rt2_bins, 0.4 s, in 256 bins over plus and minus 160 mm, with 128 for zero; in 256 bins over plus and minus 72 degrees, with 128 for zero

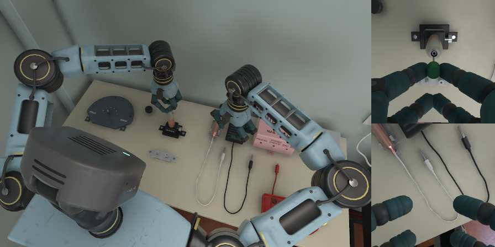R 440 -185 215, 0 1 -100, -50 -87 0, 33, tips 19 -24 110, 19 24 109, -19 23 109, -19 -24 109. L 488 51 195, 0 1 -100, 0 -100 -1, 6, tips 18 11 130, 19 -11 130, -19 -5 130, -19 5 130. Base. Camera -12 -194 901, 53 19 -83, 31 -95 -2

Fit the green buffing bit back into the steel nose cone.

0 128 128 128 128 128 128 181 128 128 128 128 128 128 128 128 128 128 128 128 128 128 128 128 128 128 255 128 137 133 128 116 137 128 115 138 128 141 138 128 128 128
